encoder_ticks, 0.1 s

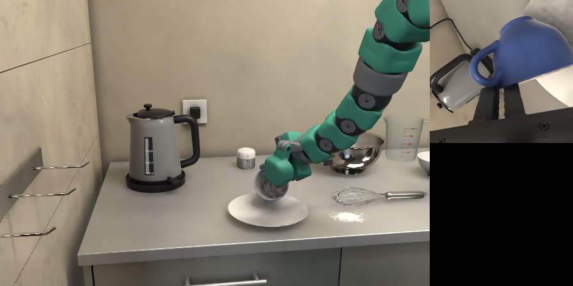R joints 35 16 0 27 -43 -12 -54, 683 -315 105, 83 -9 -56, -50 33 -80, 8. Torso joints 440. Camera 141 581 478, 60 -75 -28, -79 -62 -1
2447,2234,2048,2351,1558,1911,1434,8,440

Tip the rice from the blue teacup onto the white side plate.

2466,2233,2002,2355,1589,1898,1367,0,440
